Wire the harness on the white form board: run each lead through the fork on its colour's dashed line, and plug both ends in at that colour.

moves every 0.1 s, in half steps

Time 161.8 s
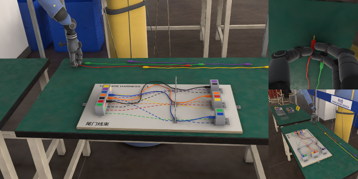C532 R401721682500600499513501599000t500486658i515512660m485504659e350541647

R500476502i500494498
R502480502
R502488502t500506497m500496498
hold
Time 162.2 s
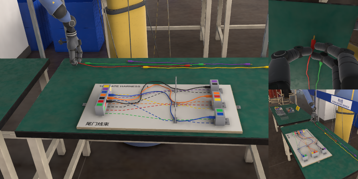C532 R401718682500600499513501599000t500486658i515512661m485504660e348538650

hold
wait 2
R500498504
R499498504
hold
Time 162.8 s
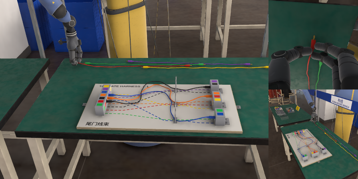C532 R401718682500600499513501599000t500486658i515512661m485504660e348538650

hold
hold
R502492498502500500500t500508496i500492496m500494497
R503482494
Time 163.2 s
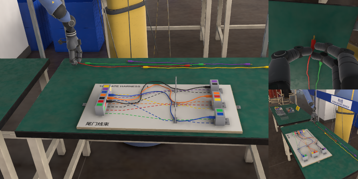C532 R401717682500600500513500599000t500486659i515512661m485504660e348537651

R514470486502498500500m500493496
R530462478504498500500t500508495
R553456471506500501500
R570456465506500501500t500510494i500490495m500492495
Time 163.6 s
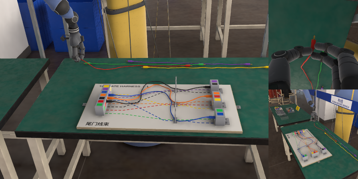C532 R409709676500600503513497599000t500486658i515512661m485504660e345532655

R582458460506498501500t500512493i500488494m500491495
R586458459506498501500t500513492i500487493m500490494
R588458459506498499500t500515490i500486492m500488492
R586458461506498499500t500517489i500485491m500487491
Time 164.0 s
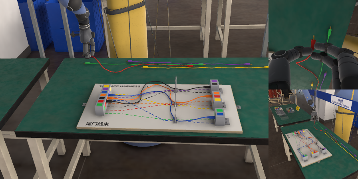C532 R427700667501600508511492599000t500486659i515511660m485503660e348535651

R584458461506498501500t500518488i500484491m500486491
R584458461506498501500
R584458461506500501500t500516490i500486492m500487492
R584458459506500501500t500514491i500487493m500489493
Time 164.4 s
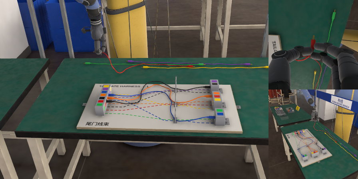C532 R445690658500599512511488599000t500487659i515511660m485503660e355542641

R583462455506498499500t500512493i500489495m500491495
R581466452506498499500t500510495i500491496m500493496
R575474442506498501500t500507496i500493497m500495497
R570480435506498501500t500505497i500494497m500496498
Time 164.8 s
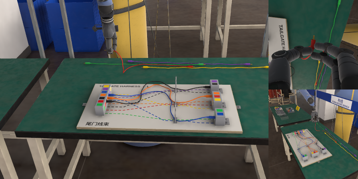C532 R462684646500599517509483598000t500486659i515511661m485503660e365548630

R568482431t500504498i500495498m500497499e553514453
R568482429504498500500e557506453
R569482425506498499500m500497498e557508455
R565486425t500506497i500494497
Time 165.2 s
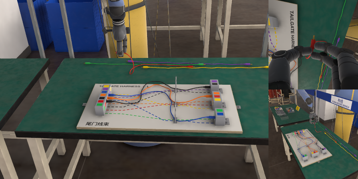C532 R477681629500598521508479597000t500486660i515512662m485504661e378551619

R549496423504498501500m500496497
R530506420506498501500t500507496
R510520416504500500500
R491530412504500500500i500493496m500495497
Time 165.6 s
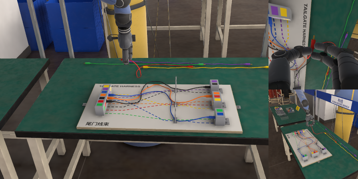C532 R482684611500597526507474596000t500486660i515512662m485504661e387554613

R481534412504498500500t500508496i500492496m500494497
R481536410504498500500t500508495m500494496
R483536409504498500500t500509495i500492495e536508479
R483534409i500491495m500493496e541512477
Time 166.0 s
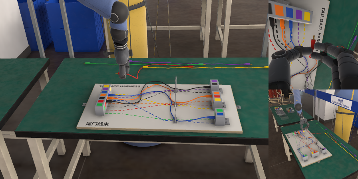C532 R478691593500595530506470595000t500486660i515511661m485503660e394556609

R483534409502500500500t500510494
R481536412504500500500m500493495
R483536409502498502500t500511494i500490495m500492495
R483536411502498502500t500511493
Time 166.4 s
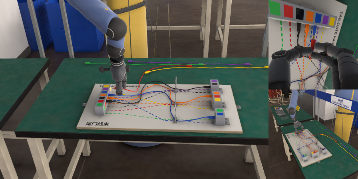C532 R474700572500594534505466594000t500486660i515511661m485503660e405561604

R482536424502498502500i500490494
R482536440t500512492i500489494m500491494
R483536462498500500500
R486534482498500500500t500513492
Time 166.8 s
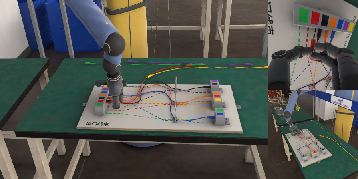C532 R470709558500593537505463593000t500486659i515511661m485503660e416567601

R489524495i500488494m500490494
R492514501t500514491i500488493
R496506502t500511493i500490495m500492495
R500500502t500510494i500491495m500493496
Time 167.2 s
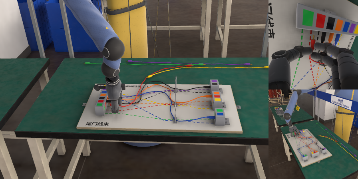C532 R469713556500593536505464593000t500486660i515511661m485503660e418569600

hold
hold
hold
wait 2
R500494504
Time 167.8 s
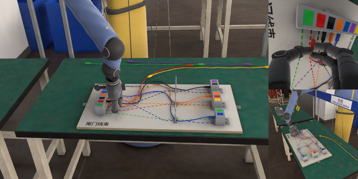C532 R469713556500593536505464593000t500486660i515511661m485503660e418569600

hold
hold
hold
R493496505500504502500
R485496506500508502500t500511493m500492495
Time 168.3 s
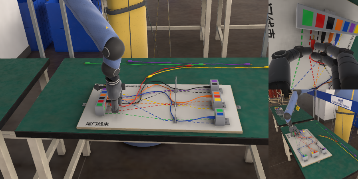C532 R468713557499593536506464593000t500486660i515511661m485503660e417569601

R483498506
R485496506
R485496506
R483496506e507500495
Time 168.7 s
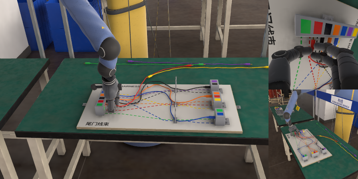C532 R465713557500593536508464593000t500486660i515511661m485503660e415569602

R485496506502500502500t500512493i500490495
Rt500514491i500488494m500490494
Rt500516490i500487493m500488493
Rt500518488i500485491m500487491
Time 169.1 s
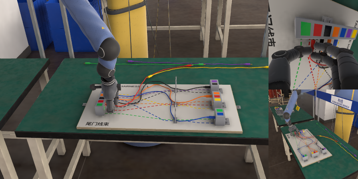C532 R464713557500593537508463593000t500486660i515511661m485503660e415568601

Rt500520486i500483490m500485490
R486498504t500521485i500482489m500484489
R480500504
R468500506
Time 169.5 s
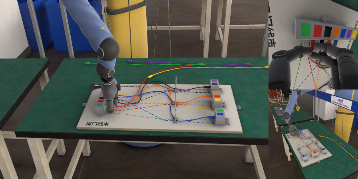C532 R463713557500593537508463593000t500487660i515511661m485502660e415568601

R461500507
R463502507
hold
hold
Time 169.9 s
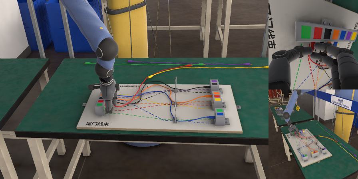C532 R462713557500593537507463593000t500487660i515511661m485502660e414568602

hold
R480500504
R497498504
R500498504
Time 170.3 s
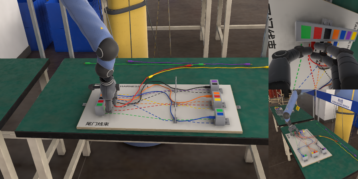C532 R462713557500593537508463593000t500487660i515511661m485502660e414568601

hold
hold
R495498505
Rt500516488i500487491m500491492
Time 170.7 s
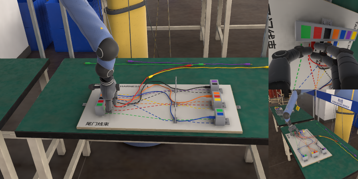C532 R462713557500593537508463593000t500487660i515511661m485502660e415568601

Rt500503494i500499496m500505497
Rt500492500i500510499m500518500
R499496504t500489501i500512500m500520501
R499492504t500488502i500513501m500518502
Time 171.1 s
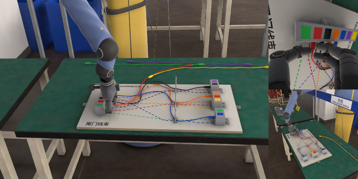C532 R462713557499593537508463593012t500481659i515517659m485515659e415568601

R500486500t500493500i500506501m500508501
R501476496498500500500t500498499m500502500
R501462494494500501500t500501499i500499500
R499450494490502499500
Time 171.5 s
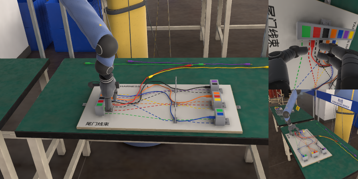C532 R462709556499594535508465593026t500475659i515523660m485523660e412565602

R498438498482502500500
R499432504474502499500
R499440508476504499500
R501456506482504500500
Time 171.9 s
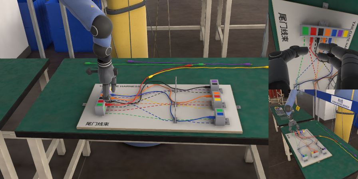C532 R462696555500598519511481598024t500476658i515523660m485523660e396556608

R504476501490502499500
R502492502
hold
hold
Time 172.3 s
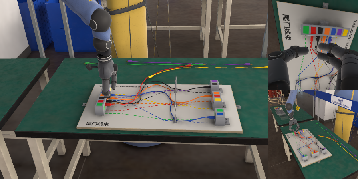C532 R462693555500599515511485598024t500476658i515523660m485523660e393555609

hold
hold
hold
hold
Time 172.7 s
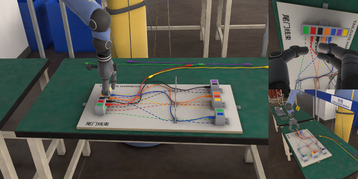C532 R462693555501599515511485598024t500476658i515523660m485523660e393555609

hold
R508490513500498500500
R519480524498498500500
R537474542498498500500
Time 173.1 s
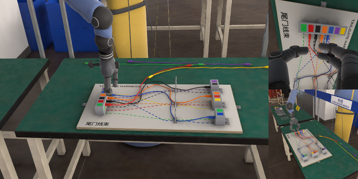C532 R464692557500599514510486598024t500476658i515523660m485523660e392554610

R554474558498496500500
R565484568496494500500e511498493
R570492574e517500490
R572496576498496500500
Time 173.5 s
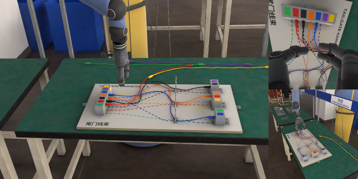C532 R479688573500599511507489599024t500476658i515523660m485523660e394554609

R572498576498494498500
R572498578498494498500
R570496578498496498500
R572496578498496500500e540512481
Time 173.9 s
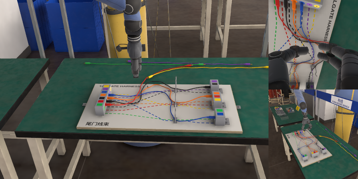C532 R493689587500600509503491600024t500476658i515523660m485523660e399557606

R572498576498494500500e548512478
R572498576e550518480
R572496576498496498500e550520482
R572498576498494498500e556520481
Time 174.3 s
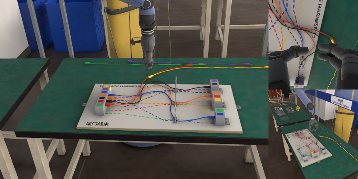C532 R511689606500600507499493600024t500476658i515523660m485523660e411560601

R570500578498494500500e564524480
R570504578498496500500e570526481
R572510576498496498500e572526483
R570514576498494498500
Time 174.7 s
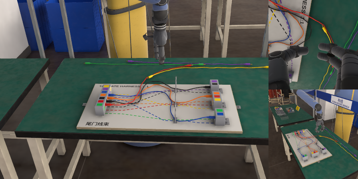C532 R527691622500600505496495600024t500476658i515523660m485523660e427565596

R570516576496494500500
R570516576496496500500
R572516576498496498500
R570516576498494498500e592526496
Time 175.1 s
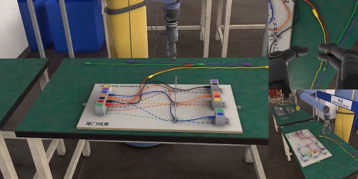C532 R543695638500600502492498600024t500476658i515523660m485523660e448574594

R568516576498494500500e612500492
R569516572496496500500e615502498
R569518570496496499500e598522508
R556524563e576534515
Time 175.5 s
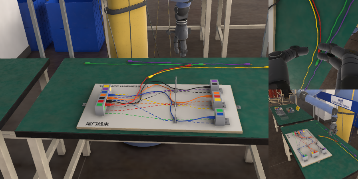C532 R556699651500600500489500599024t500476658i515523660m485523660e473576594

R545528551500498500500e563532516
R531524534
R519516522
R507506511
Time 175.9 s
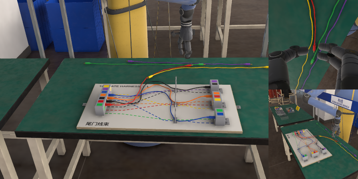C532 R564705660499600500488500599024t500476658i515523660m485523660e484582597

R502500504
hold
hold
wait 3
R502498502
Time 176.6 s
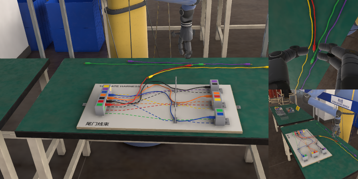C532 R564705659500600500488500599024t500476658i515523660m485523660e485582597

hold
R500498502
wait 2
R500514504
R503530506
